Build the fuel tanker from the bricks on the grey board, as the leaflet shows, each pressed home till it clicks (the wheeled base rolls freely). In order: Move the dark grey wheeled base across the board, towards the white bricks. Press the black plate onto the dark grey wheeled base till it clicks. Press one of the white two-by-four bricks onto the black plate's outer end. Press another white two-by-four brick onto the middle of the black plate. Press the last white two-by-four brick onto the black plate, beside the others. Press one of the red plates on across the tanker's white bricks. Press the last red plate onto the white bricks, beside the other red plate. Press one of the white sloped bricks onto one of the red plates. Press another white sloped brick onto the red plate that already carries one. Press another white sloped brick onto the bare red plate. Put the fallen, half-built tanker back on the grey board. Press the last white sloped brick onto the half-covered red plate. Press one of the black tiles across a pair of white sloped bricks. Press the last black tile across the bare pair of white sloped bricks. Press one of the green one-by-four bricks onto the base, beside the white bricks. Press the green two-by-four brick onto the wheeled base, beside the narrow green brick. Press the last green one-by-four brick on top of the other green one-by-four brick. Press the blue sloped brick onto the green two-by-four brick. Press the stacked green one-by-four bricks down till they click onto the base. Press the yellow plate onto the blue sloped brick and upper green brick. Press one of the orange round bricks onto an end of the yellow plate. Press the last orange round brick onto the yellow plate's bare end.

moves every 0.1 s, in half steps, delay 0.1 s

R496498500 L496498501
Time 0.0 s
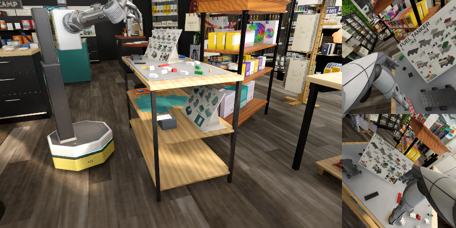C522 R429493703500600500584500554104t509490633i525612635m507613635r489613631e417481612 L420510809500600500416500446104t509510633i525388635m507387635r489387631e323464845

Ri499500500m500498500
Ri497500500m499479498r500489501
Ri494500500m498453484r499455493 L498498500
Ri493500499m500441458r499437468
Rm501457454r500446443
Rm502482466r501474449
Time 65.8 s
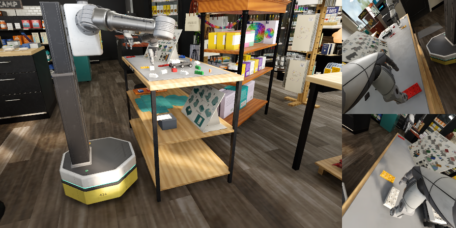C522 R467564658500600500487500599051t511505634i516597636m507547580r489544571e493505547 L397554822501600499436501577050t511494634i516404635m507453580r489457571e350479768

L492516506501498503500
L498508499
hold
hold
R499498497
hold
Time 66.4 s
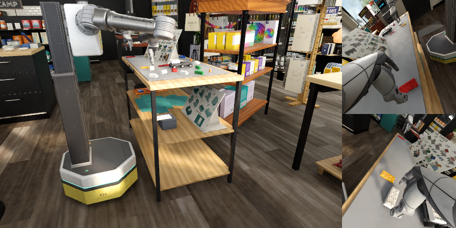C522 R467564658500600500487500599051t511505634i516597636m507547580r489544571e493505547 L396557824500600500435500576050t511494634i516404635m507453580r489457571e353482769

R499498496
R500500494 L502496494
hold
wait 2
R497506501
R497514503
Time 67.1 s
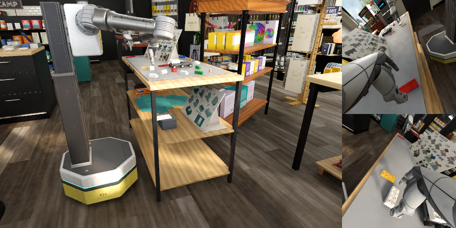C522 R467564657500600500487500599051t511505634i516597636m507547580r489544571e493505547 L396557824500600500435500576050t511494634i516404635m507453580r489457571e353482769

R497524501
R498528499
R499524497500500500500
R499518496t500501500i500499500
R499510497t501504500i500496500
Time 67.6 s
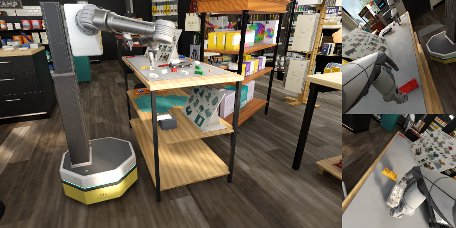C522 R467570658500600500487500599051t511505634i516597636m507547580r489544571e492510548 L396557824500600500435500576050t511494634i516404635m507453580r489457571e353482769

R499504497t501508500i500492500
Rt502510500i500490500
Rt502511500i500489500
Rt500499500i500499500
Rt500507499i501492499m500500499r500500499
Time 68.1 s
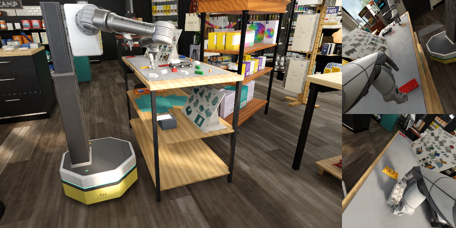C522 R467572658500600500487500599040t512512634i516589636m507547580r489544571e492511548 L396557824500600500435500576050t511494634i516404635m507453580r489457571e353482769

Rt501516498i502483498m500500496r500500497
Rt501524497i502478497
Rt501523497m500500497r500500497
Rt501524496i501477496m500500497r500500497
Rt501524496m500500497r500500497
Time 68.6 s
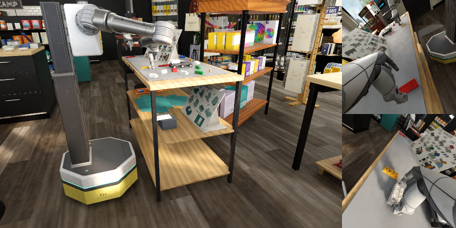C522 R467572658500600500487500599038t512513634i517587635m507547576r489544569e492511547 L396557824500600500435500576050t511494634i516404635m507453580r489457571e353482769

Rt501524496m500500497r500500497 Lt500501501i500498501
Rt501524497m500500497r500501497 Lt499506501i500492501
Rt501524497m500500497r500501497 Lt498512500i500487500
Rt501524496m500500497r500501497 Lt498514499i500487499
Rt501524496m500500497r500501497
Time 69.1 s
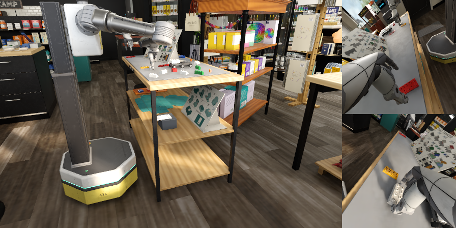C522 R467572658500600500487500599038t512513634i516587635m507547571r489545563e492511547 L396557824500600500435500576060t510500634i516396636m507453580r489457571e353482769

Rt501524496m500501498
Rt501524496m500501498r500501499
Rt501524496
Rt501524496 L499498496t501496501i500502501
R499490497t501524496 L499508496t501493501i500505501
R501480498t501524496 L499518497t502490501i500508501
